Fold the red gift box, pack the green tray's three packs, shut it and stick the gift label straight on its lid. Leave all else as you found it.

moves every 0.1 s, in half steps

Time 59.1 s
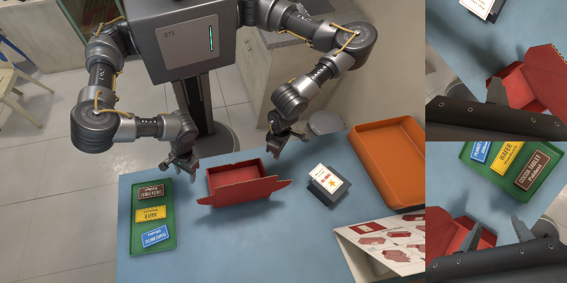C560 R458709324491597476419507558064e422606319 L552698341508598483447489416000e592608383

R438500495508538497500 L524462505509464510500e510456517
R439498491508536497500 L525458501507464509500e512466518
R440500489509536495500 L525460501508462512500e515472521
R440500489507536494500 L526462499508462512500e510462519
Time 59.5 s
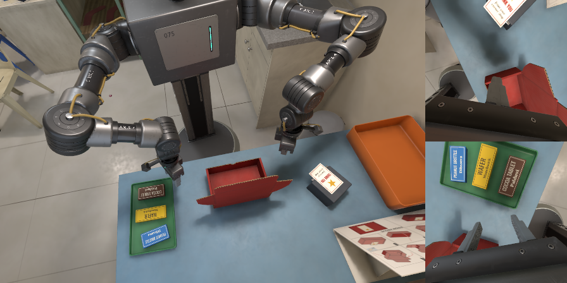C560 R447708323489598483435506576064e408606318 L556691341504599489469491405000e595600387

R440500489506536496500 L526464495508464512500e505468515
R441502487508536497500 L524462492506464511500e509476516
R441508487508536497500 L526462493506464511500
R442512488508536497500e424522509 L526462493508464512500e507476516
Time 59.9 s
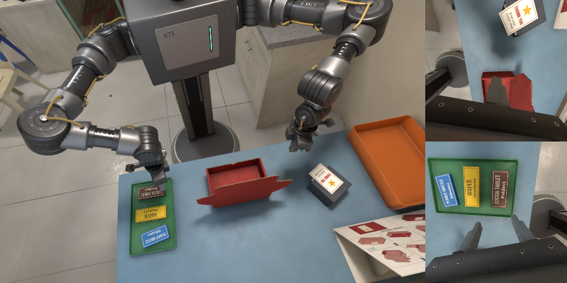C560 R433709320489599492461503592064e392607318 L562682340497600495499495400000e597594391

R444518489508538497500 L526464493508462512500e501470513
R445522487506536496500 L523466492507466509500e500476511
R446528489504526495500 L513478494504480506500
R452530490503516497500 L507492498
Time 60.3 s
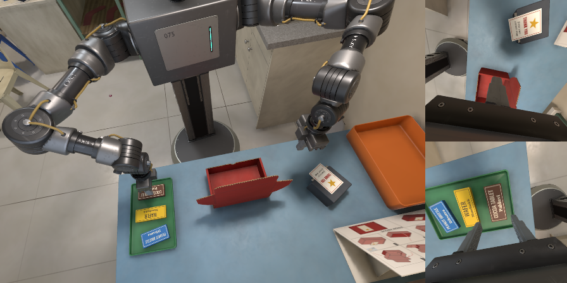C560 R422714318491600498481500598064e378612321 L566676338492600498519500402000e597590393

R472520493
R490508498 L502500501500500500500
hold
hold
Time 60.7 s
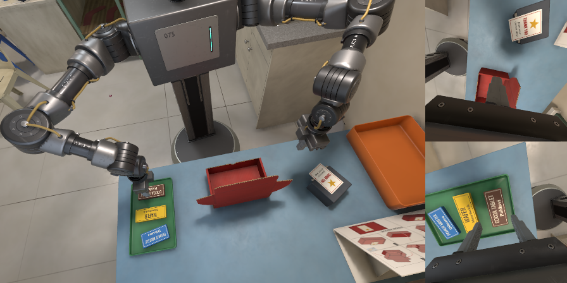C560 R419716317491600499484499599064e374614322 L567676338491600498519500402000e597590393

L500500500
hold
L497500501
R499498502
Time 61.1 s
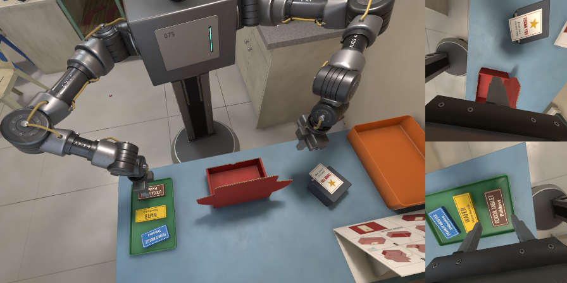C560 R419716317491600499484499599064e375614322 L566676338492600498519500402000e597590393

hold
L501498503
hold
hold
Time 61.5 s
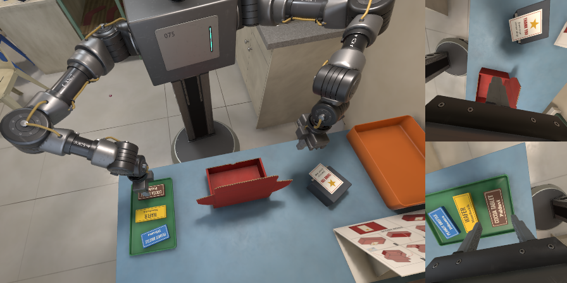C560 R419716317491600499484500599064e374614322 L566676339492600498519500402000e597590394

R506530502500500500505
R513562505
R515584506
R514586503e532558495
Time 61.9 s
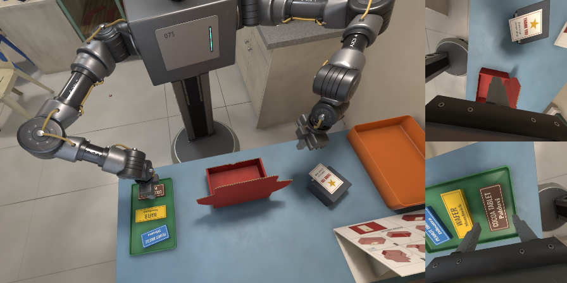C560 R421729318491600499484499599069e378621321 L566676339492600498519500402000e597590394

R507576503e522546498
R504554501
R499530502
hold
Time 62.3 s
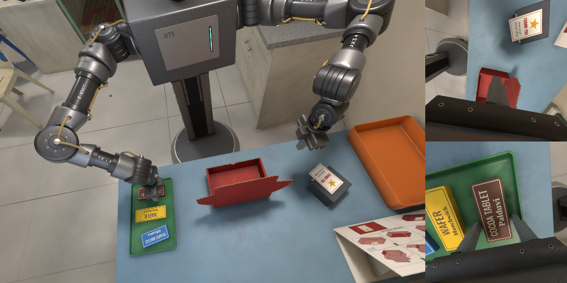C560 R422739318491600499483499599069e382630321 L566676339492600498519500402000e597590394

hold
R500500500500498500482
hold
hold
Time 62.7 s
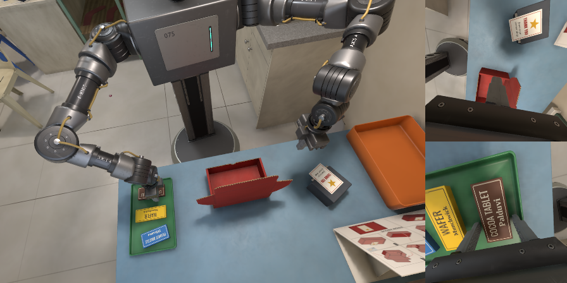C560 R422739318491600499483499598069e382630321 L566676339492600498519500402000e597590394

hold
hold
hold
R499498502498500499495
hold
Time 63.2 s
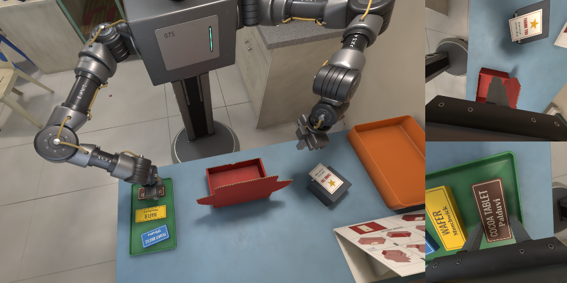C560 R422739319491600498483500598055e382630321 L566676339492600498519500402000e597590394

R500500500
hold
hold
R500474500
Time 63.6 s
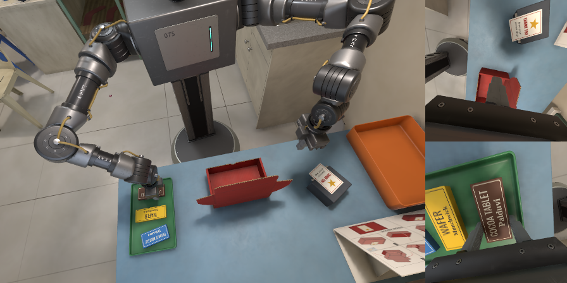C560 R422739318491600498483500598055e382630321 L566676339492600498519500402000e597590394

R500448500
R502422501500498500500
R504412501502494501500 L499500502
R512412503502482501500e500436496
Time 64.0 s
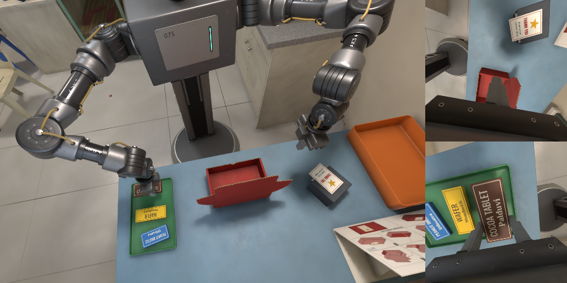C560 R422722318492600498479500598055e379620321 L566676339492600498519500402000e597590394

R524422505500470500500e514442497
R542438508500464500500e537452493
R557454514501462503500
R570470515499462502500
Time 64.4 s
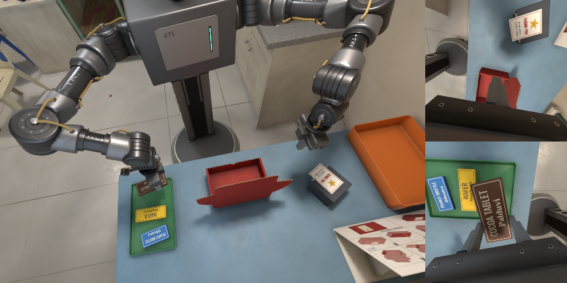C560 R430711320492600496458500591055e385610320 L566676339492600498519500402000e597590394

R577486517500462500500
R580492516500462500500
R577496517500464500500
R577496517501464498500
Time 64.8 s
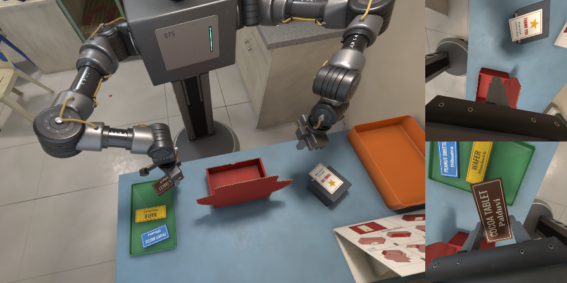C560 R448709324493600494432499574055e401609318 L566676339492600498519500402000e597590394

R578496516501462498500
R580496514500462500500e578492505
R578498514500464500500e578492509
R580498514498462499500
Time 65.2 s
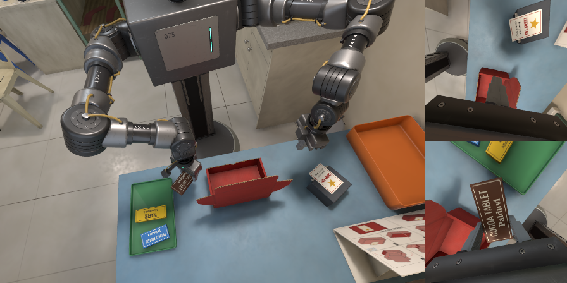C560 R463709326495600493417499555055e417608318 L566676339492600498519500402000e597590394

R580498514498462499500
R580498514500462500500
R577502513500464500500
R577502513500464500500 L500500500
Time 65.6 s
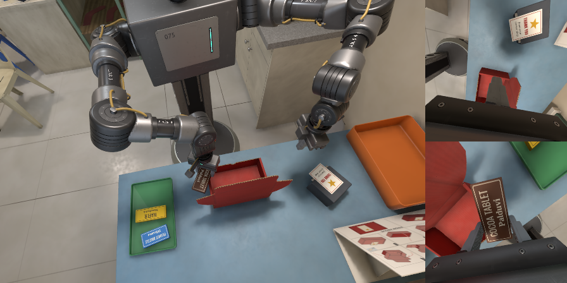C560 R482709329497600492404499527055e432608322 L566676339492600498519500402000e597590394

R579500512499462497500
R579500512499462497500e565498526
R579500512500464500500e571496532
R579502512500464500500e571496537
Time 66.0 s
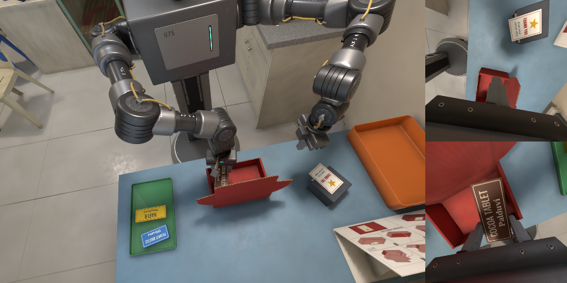C560 R498709331499600492400499500055e446608327 L566676339492600498519500402000e597589393

R579506512498464499500e563504536
R582508509499470497500
R581520506498480499500
R568532501498490499500
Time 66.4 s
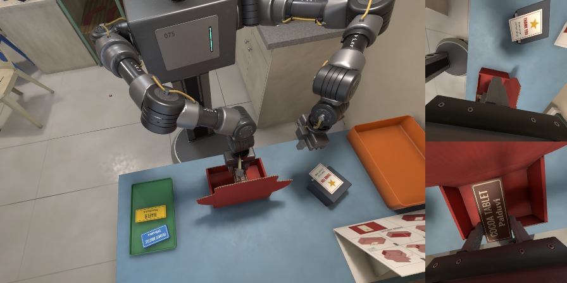C560 R516713333501600491402499481055e460611335 L566676339492600498519500402000e597590394

R553536497
R527524496
R509508499
hold
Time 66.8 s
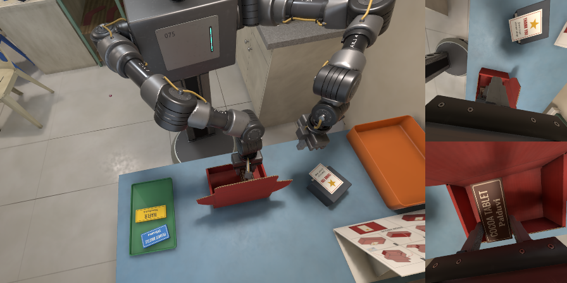C560 R521717332501600491402500481055e467616340 L567676339491600498519500402000e597590394

hold
hold
hold
R500528494e500536500
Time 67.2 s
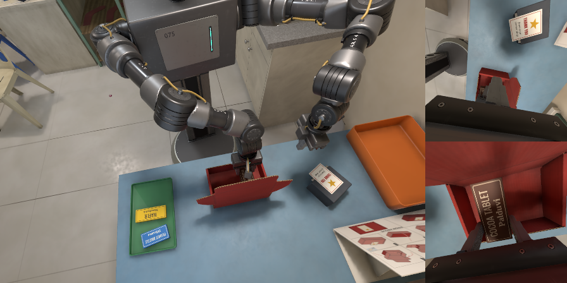C560 R521717332502600491402500481055e467616340 L566676339491600498519500402000e597590394

R500558489e500566504
R502582490e503586514
R500586494e507582520
R501574498e506566522
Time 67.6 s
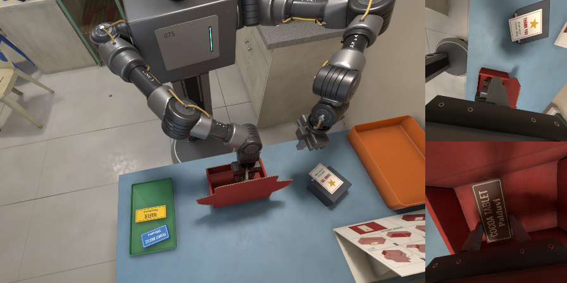C560 R521734330501600491402499481055e468632343 L566676339492600498519500402000e597590394

R500554500500498500510e503550519
R500528500500498500508
R500510500
hold
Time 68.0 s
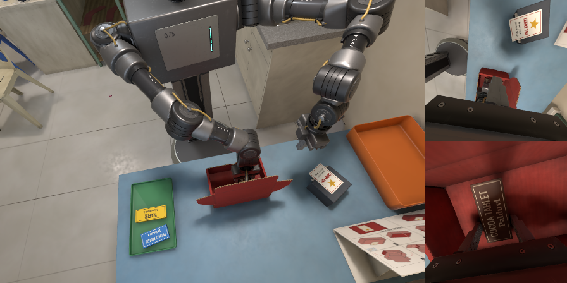C560 R521739330501600491402499480063e468639346 L566676339492600498519500402000e597590394

hold
hold
R499470502
R498440506
R495414507500502500500
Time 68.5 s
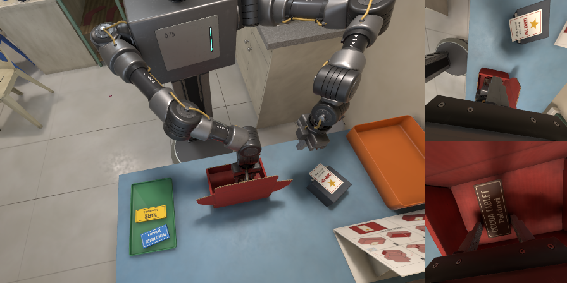C560 R521735331501600491402500480063e467635343 L567676339491600498519500402000e597590394

R493406508500506500500
R481406503500518500500
R463418501502532501500
R440444494502538501500e452454459
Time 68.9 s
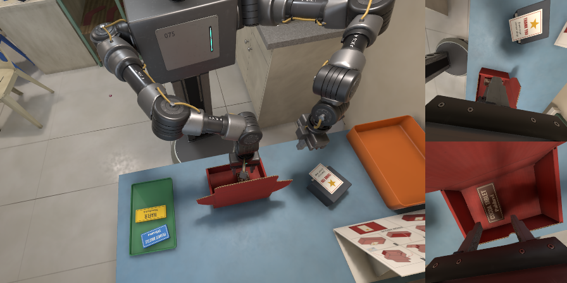C560 R517715332501600491400500492063e461623336 L567676339491600498519500402000e597590394

R419466487500540500500e441446458 Le500498500
R408484483502540501500e433456458 Le500500500
R405492484502540501500e428478459 Le500502500
R406496482502540501500
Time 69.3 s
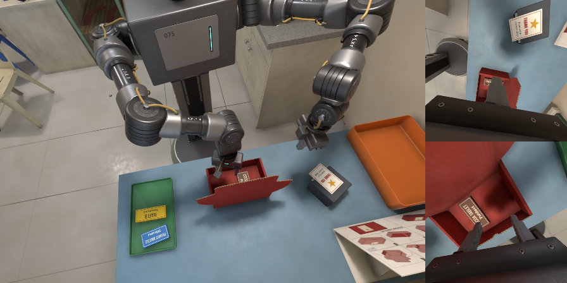C560 R499710329498600491402500521063e447614327 L566676339491600498519500402000e597590394

R408496483502538501500
R408498483501538503500e427478471
R406496482501540503500e428472476
R409494481500540500500
